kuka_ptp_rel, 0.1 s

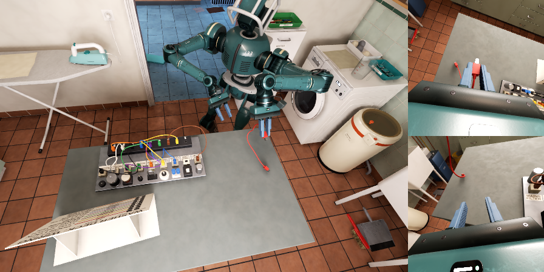R joints 89 20 -94 108 -123 34 40, 442 148 169, 32 78 -53, 92 -39 -3, 42. L joints 128 50 -110 92 -103 98 86, 539 375 321, 37 47 -80, 78 -62 0, 17. Torso joints 390. Base. Camera 1093 413 968, -49 -29 -82, -59 81 6

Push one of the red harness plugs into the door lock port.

R: PTP_REL {A1 -0.59, A2 -1.24, A3 -0.02, A4 -0.87, A5 -1.31, A6 -0.21, A7 0.68}
L: PTP_REL {A1 0.79, A2 -1.90, A3 1.28, A4 -1.12, A5 1.60, A6 0.30, A7 -1.75}
L: GRIP(0.0)
SET_torso({t1 -0.8})
